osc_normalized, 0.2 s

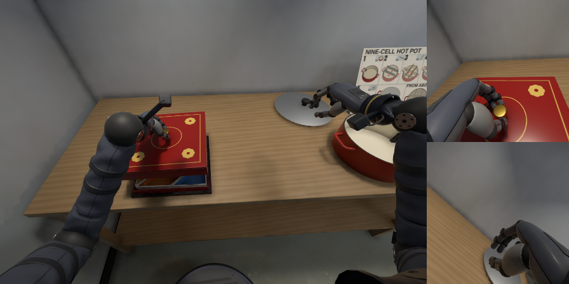R 518 -370 237, 49 9 -87, 85 15 50, 13, tips 15 33 125, 24 61 125, 6 61 125, -10 40 66, -22 39 60. L 558 110 152, 26 -36 -90, -89 -45 -8, 22, tips 14 -27 124, 23 -63 125, 6 -64 125, -10 -43 56, -22 -42 51. Base. Camera 129 -9 559, 67 -7 -74, -11 -99 0

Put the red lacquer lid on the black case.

[0.000, 0.000, 0.000, 0.000, 0.000, 0.000, 0.73, 0.000, 0.000, 0.000, 0.000, 0.000, 0.000, 0.000, 0.000, 0.000, 0.000, 0.000, 0.000, 0.000, 0.000, 0.000, -0.071, -0.022, -0.077, 0.000, 0.000, 0.000, 0.86, 0.000, 0.000, 0.000, 0.000, 0.000, 0.000, 0.000, 0.000, 0.000, 0.000, 0.000, 0.000, 0.000, 0.000, 0.000, 0.000, 0.000, 0.000]
